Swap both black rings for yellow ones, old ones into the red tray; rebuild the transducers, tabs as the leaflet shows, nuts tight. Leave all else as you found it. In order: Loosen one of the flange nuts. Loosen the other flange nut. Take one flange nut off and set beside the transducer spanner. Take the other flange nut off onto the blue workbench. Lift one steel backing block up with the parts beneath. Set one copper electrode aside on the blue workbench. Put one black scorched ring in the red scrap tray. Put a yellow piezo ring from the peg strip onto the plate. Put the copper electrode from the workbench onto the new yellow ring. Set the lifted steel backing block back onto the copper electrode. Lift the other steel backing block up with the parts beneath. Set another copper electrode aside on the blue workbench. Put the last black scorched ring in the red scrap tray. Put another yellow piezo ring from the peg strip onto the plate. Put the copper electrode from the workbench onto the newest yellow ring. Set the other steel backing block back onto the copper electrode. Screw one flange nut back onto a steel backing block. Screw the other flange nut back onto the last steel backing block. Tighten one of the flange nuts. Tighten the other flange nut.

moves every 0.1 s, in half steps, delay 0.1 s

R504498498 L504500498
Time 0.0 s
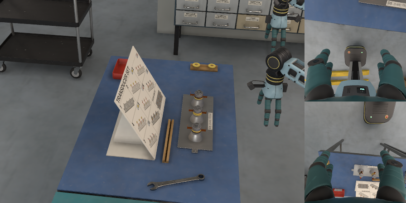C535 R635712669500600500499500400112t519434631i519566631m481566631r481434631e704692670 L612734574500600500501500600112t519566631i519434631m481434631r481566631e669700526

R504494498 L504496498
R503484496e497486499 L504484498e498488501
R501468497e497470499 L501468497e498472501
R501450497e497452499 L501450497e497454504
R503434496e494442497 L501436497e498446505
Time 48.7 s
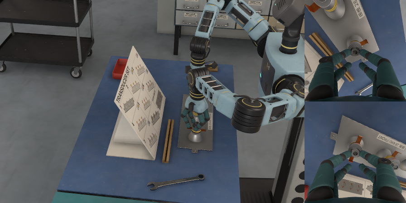C535 R554764656500600500527500404016t519484631i519516631m481516631r481484631e585682721 L549765594500600500581500441017t519516631i519483631m481484631r481517631e582701525

Rt500501500i500499500m500498500r500502500 Lt500496500i500499500m500505500r500496500
R502500500500490500500t500503498i500494497m500496498r500504498 L504500499500490500500t500501500r500496500
R505500493500452500500t500506497i500489495m500492496r500508496 L510500496500452500500t500498499i500507498m500503499r500497499
R510500486500406500500t500507497i500487495m500491496r500509496e488518500 L515500495500406500500t500495498i500513496m500507497r500493497
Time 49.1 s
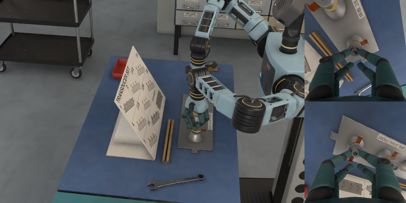C535 R554764656500600500529500404014t519485631i519515631m481512630r481488630e585682721 L549765593500600500582500443016t519515631i519483631m481489631r481512631e582701525

R516498483500368500500e486524502 L522498496500368500500t500493497i500514495m500508496r500492496
R520498485500346500500e487526504 L526498498500348500500t500492497i500513495m500508496r500493497
R524498488500338500500i500489496e489526508 L529498503500338500500
R525498492500334500500t500507498e491524510 L528498508498334500500
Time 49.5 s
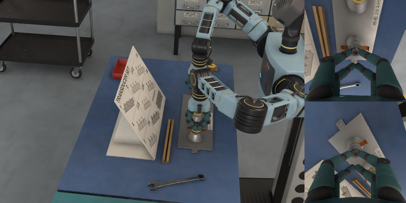C535 R556764653500600500581500442013t519486630i519514631m481506628r481493628e583685721 L552765593501600500600499504013t519515630i519485631m481494628r481507628e583700524

R528500497500334500500e494526513 L525498514498332500500m500504499
R527500504500334500500e500518514 L521498519498332500500
R526500510500334500500e506504513 L518498521500334500500
R525500514500332500500e509504517 L512498524500334502500
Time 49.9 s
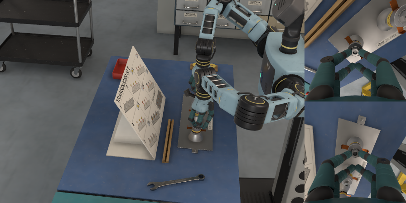C535 R560764653500600500597500524013t519486631i519514631m481506628r481493628e582688722 L555765595500600500561500579013t519514630i519485631m481494629r481507628e584698525

R521498519500332500500e515496518 L506498525500334502500
R518500521500332500500e515498520 L502498526500332500500
R512500524500334500500e517496519 L496498525500332500500
R506500527500334500500e519494519 L490498524500332500500
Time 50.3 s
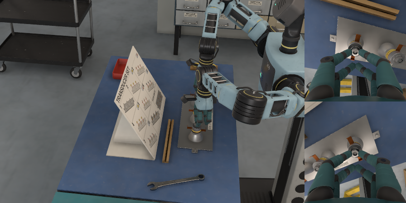C535 R563764655500600500543500590013t519486631i519514631m481506628r481493628e584688725 L556765598500600500479500598013t519515631i519485631m481494629r481507628e582695528

R501498528500334500500e516504522 L485498521498332500500e489474530
R496498527502334500500e515498516 L483498517498332500500e493474530
R490500524502334500500e510504514 L480498511498332500500e494474525
R485500521502332500500e508504511 L477498506500334502500e498476523
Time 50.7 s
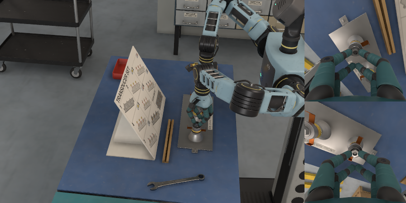C535 R563764659500600500459500591013t519485631i519514631m481506628r481493628e587688728 L554765601501600500412501547013t519515631i519486631m481494629r481507628e580691532

R481498517500332500500e505500505 L476498500500334502500e501476518
R478498512500332500500 L477498494500334502500
R477498506500334500500 L478498489500332500500
R476500500500334500500e492500491 L481498485498332500500
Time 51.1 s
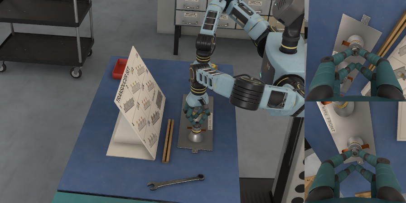C535 R560764661500600500404500527013t519485631i519514631m481506628r481493628e588688730 L550765602500600500407500462013t518515631i519486631m481494629r481507628e580687535

R477500496500334502500 L485498480498332500500
R478500491500340502500 L490498477498340500500
R485500492500380502500 L495498483500382502500e511480502
L498498488500428500500
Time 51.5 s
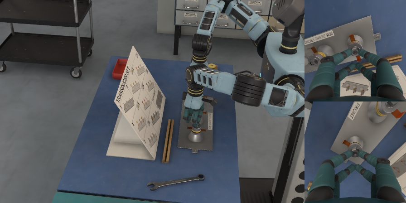C535 R556764661500600500416500446013t519485631i519514631m481506628r481493628e587688729 L547765599500600500468500405013t518515631i519486631m481494629r481507628e582684536

hold
hold
R502500500500496500500 L502498500
hold
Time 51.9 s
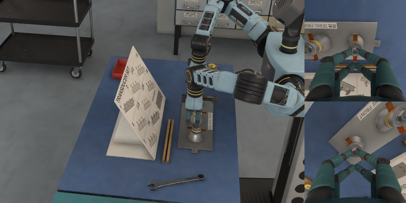C535 R555764660500600500430500429013t519486631i519514631m481506628r481493628e586689728 L547764598501600500489500401013t518514630i519485631m481494629r481507628e583683536

hold
Rt500505498i500492497m500498499r500502499 L502498500500502502500t500494499i500510497m500503499r500497499
R502498502500510500500t500502499i500497499m500499500r500501500 L502498502500510502500t500498500i500503499m500501500r500499500
R509498505500550500500t500499500i500501500m500501500r500499500 L505498507500550500500t500501500i500499500m500499500r500501500
R513498508500596500500t500497500i500503500m500503500r500497500e511490504 L509498515500596500500t500503500i500497500m500497500r500503500
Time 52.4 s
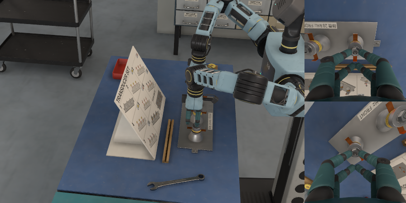C535 R555764660500600500429500429013t519486631i519515631m481507628r481493628e586689728 L547764598500600500488500401014t518515631i519485631m481494629r481508629e583682536

R522500509500634500500t500495500i500504500m500505500r500495500e515482504 L511500518500634500500t500505500i500495500m500495500r500505500
R526500508500654500500e514482502 L517500519500654500500
R527498502500662500500t500498500m500506501r500495501e513476496 L521500517500662500500t500502500i500498500m500492501r500506501
R528498497500666500500m500506502r500494502e511472490 L524500512500666500500m500492502r500506502
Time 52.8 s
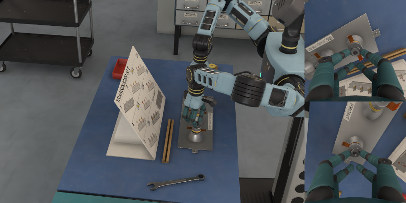C535 R558764662500600500402500478021t519481631i519518631m481511628r481489628e588687728 L548764600500600500437500423022t518519631i519481631m481490629r481512629e581685535

R527498492500666500500i500501500m500507502r500494502e507470481 L526500508500666500500m500492502r500506502
R524500486500666500500r500495502e506464477 L527498502500666500500m500495501
R521500482500666500500m500504501r500496501e498478478 L528500497500666500500r500503501
R515498477500668500500r500497501e494484479 L525498492500666500500m500498500
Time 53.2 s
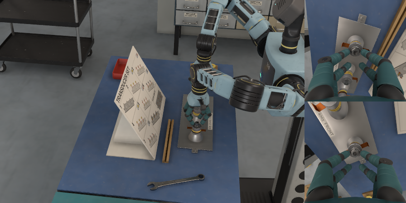C535 R561764661500600500420500560023t519480631i519520631m481517630r481483630e589682727 L552764602500600500400500498023t518520631i519480631m481482631r481518631e580689534

R510498476500668500500m500502501e487500484 L524500486500668498500r500502500
R506500475500668500500e484498478 L519498483500668498500
R500500474500666500500e481506481 L517500479500668498500
R494500477500666500500e482502479 L512500476500666500500
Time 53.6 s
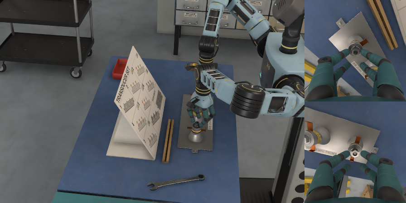C535 R563764657500600500495500600023t519480631i519520631m481520631r481480631e588680724 L555764600500600500434500575023t518520631i519480631m481480631r481520631e581692531

R488500478498668500500e481508483 L506500475502666500500
R485498480498668500500e480516489 L500498474500666500500
R481498485500668502500e479522493 L494498475500666498500
R480500491500666500500e481526497 L488498478500668500500
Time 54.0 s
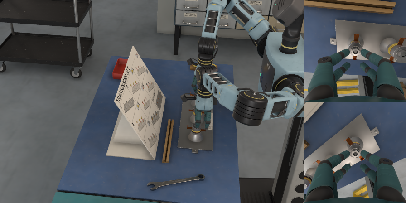C535 R562764654500600500573500568023t519480631i519520631m481520631r481480631e586681721 L556764597500600500515500599023t518520631i519480631m481480631r481520631e583696526

R477500496500666500500e486520498 L485500480500668500500
R476500502500666500500e490514500 L481500485500668500500
R477500508500668500500e496506501 L478500491500666500500
R480500511500668502500e502496502 L477500496500666500500
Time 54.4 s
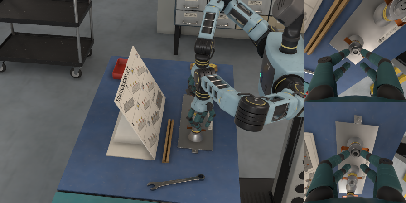C535 R558764653500600500599500488023t519480631i519520631m481520631r481480631e583684720 L554764593500600500586500551023t518520631i519480631m481480631r481520631e584699524

R483498517500668502500e506490501 L476500502500666500500
R485498519500658502500e510486500 L479498506500660500500
R490498516500618500500 L485498507500620500500
R496498511500570500500
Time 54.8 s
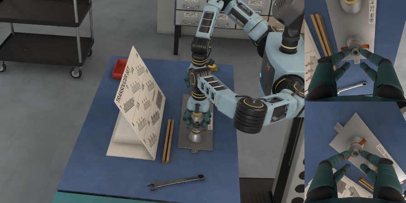C535 R555764655500600500555500416023t519480631i519520631m481520631r481480631e584683721 L550764593500600500595500468023t518520631i519480631m481480631r481520631e583701524

R501500504500532500500
R502500502
hold
hold
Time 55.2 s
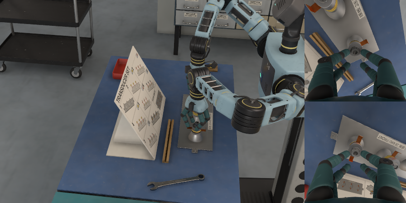C535 R554764656500600500527500404023t519480631i519520631m481520631r481480631e585682721 L549764594500600500581500441023t518520631i519480631m481480631r481520631e582701525

hold
Rt500504500i500495500m500495500r500505500 L502500500t500495500i500506500m500505500r500496500
R502498500500498500500
Rt500504500i500495500m500495500 Lt500495500i500506500r500496500
Rt500504500i500495500m500495500r500505500 L502500500500498500500t500495500i500501499m500505500r500496500
